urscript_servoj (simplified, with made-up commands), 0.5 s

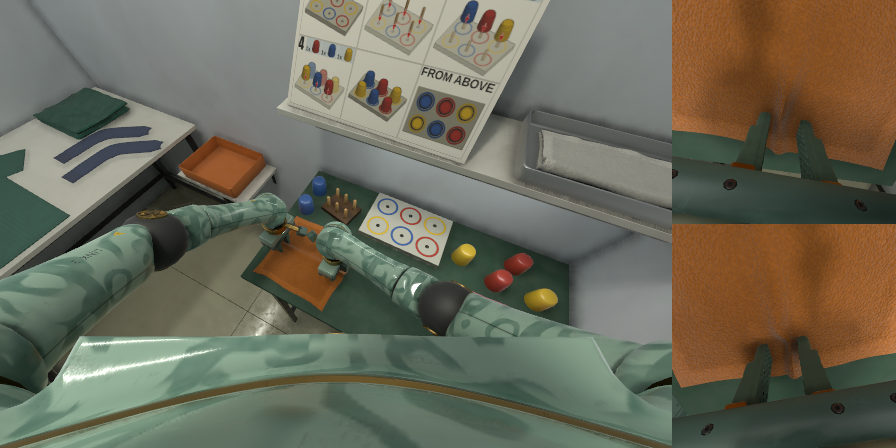R joints 28 -7 -54 50 43 -87 10, 369 3 16, 0 -1 -100, 88 -47 0, 28. L joints 53 13 -99 42 90 -60 -66, 464 178 16, 1 1 -100, -87 50 -1, 28. Torso joints 523. Base. Head 0 58. Camera 89 0 747, 53 0 -85, 0 -100 0
right: servoj([0.4820, -0.1157, -0.9411, 0.8792, 0.7519, -1.5105, 0.1711])
right: rq_move(191)
left: servoj([0.9262, 0.2323, -1.7276, 0.7288, 1.5664, -1.0445, -1.1566])
left: rq_move(189)
set_torso([0.523])
set_base([0.000, 0.000, 0.0000])
set_head([0.0006, 1.0123])

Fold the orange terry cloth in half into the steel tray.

right: servoj([0.4830, -0.1162, -0.9439, 0.8660, 0.7478, -1.4919, 0.1616])
right: rq_move(209)
left: servoj([0.9213, 0.2221, -1.7240, 0.7062, 1.5707, -1.0405, -1.1722])
left: rq_move(208)
